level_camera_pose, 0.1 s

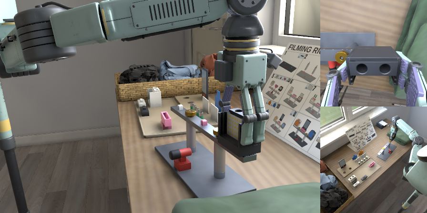R 143 219 551, -1 100 0, 35 0 -94, 77. Base. Camera 376, -1 29 96, 100 5 0
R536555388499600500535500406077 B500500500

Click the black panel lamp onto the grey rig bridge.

R536557388500600500535500406066
